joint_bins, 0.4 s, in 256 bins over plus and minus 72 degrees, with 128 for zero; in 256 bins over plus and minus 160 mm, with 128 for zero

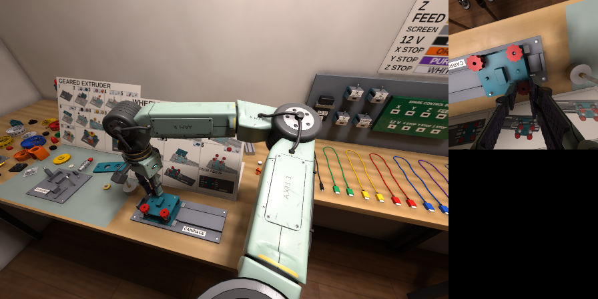R joints 13 106 -82 117 -72 90 -61, 508 313 74, 0 0 -100, 25 97 0, 22. Torso joints 605. Base. Camera 238 20 524, 73 18 -65, 24 -97 0

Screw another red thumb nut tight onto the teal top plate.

128 134 125 127 132 124 210 26 127 128 128 128
